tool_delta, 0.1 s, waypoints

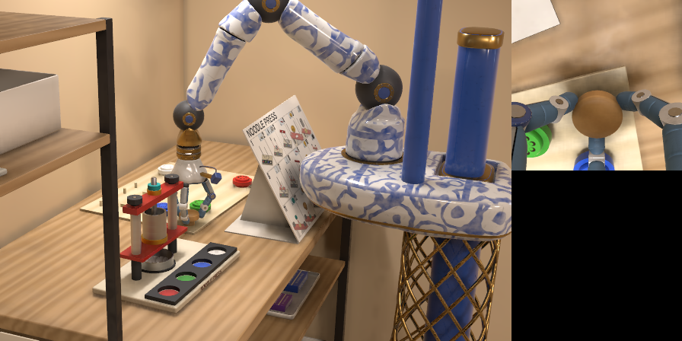R -147 690 1740, 0 100 0, -93 0 -36, 43, tips 0 -30 146, 26 15 146, -25 15 146. Base. Camera 725, 1 31 95, 100 -3 0

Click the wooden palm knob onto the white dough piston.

R508509457500500499485t500510497i487493495m513493495 B500500500
